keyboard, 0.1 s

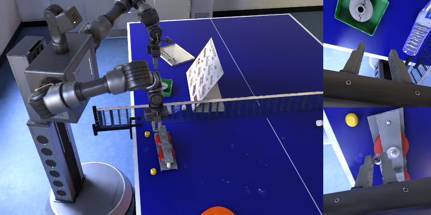R -38 1055 1140, 0 100 0, 99 0 15, 16. L -47 927 1545, 0 100 0, 13 0 -99, 44. Camera 1160, -1 63 78, 100 1 0

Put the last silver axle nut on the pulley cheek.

R> d8 f3 s1 q8 x8
